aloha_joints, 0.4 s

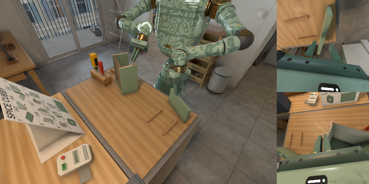R joints 69 22 -80 109 59 -107 -68, 522 -43 285, 70 4 -71, 6 -100 0, 6. L joints 75 44 -93 99 90 -103 150, 480 278 173, 16 27 -95, -85 53 1, 44. Torso joints 442. Base. Camera 1082 458 704, -56 -46 -68, -63 77 -1
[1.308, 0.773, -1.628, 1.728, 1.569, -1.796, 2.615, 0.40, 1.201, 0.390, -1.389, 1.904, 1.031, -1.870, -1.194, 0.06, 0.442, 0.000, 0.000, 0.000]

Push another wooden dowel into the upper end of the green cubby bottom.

[1.309, 0.772, -1.628, 1.727, 1.569, -1.796, 2.615, 0.40, 1.189, 0.389, -1.400, 1.882, 1.000, -1.834, -1.212, 0.00, 0.442, 0.000, 0.000, 0.000]
